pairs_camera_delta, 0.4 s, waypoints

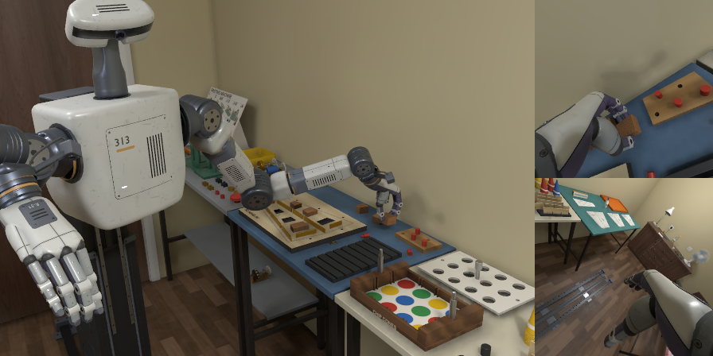R -271 158 730, 5 94 34, 76 18 -62, 96, tips 15 -12 123, 21 106 124, 4 106 125, -13 107 122, -28 104 102. L 378 117 1678, 4 94 34, -84 22 -50, 29, tips 15 -24 124, 23 -68 125, 6 -67 126, -10 -40 59, -21 -40 53. Base. Camera 751, -5 -94 -34

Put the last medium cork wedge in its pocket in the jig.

R: position x=-1 y=+0 z=+0 | L: position x=-83 y=-27 z=+12 rotation rx=+1.8 ry=+24.1 rz=+11.2 grip=-15 thumb thumb_x=+2 thumb_y=-17 thumb_z=-5 index index_x=-1 index_y=+7 index_z=-2 middle middle_x=+0 middle_y=+10 middle_z=-3 ring ring_x=+0 ring_y=-1 ring_z=-2 little little_x=+0 little_y=-1 little_z=-1 | base forward=+0 left=+0 turn_left=+0.0
